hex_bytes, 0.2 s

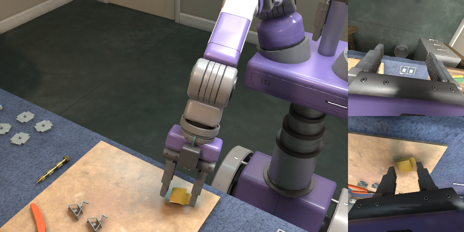R 13 559 461, -24 93 -29, 94 15 -29, 46. L 317 321 621, 0 100 0, 85 0 -53, 94. Camera 1493, 0 63 78, 100 0 0

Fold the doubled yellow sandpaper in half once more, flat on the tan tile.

81480C82E80080080082C800801800800800800000
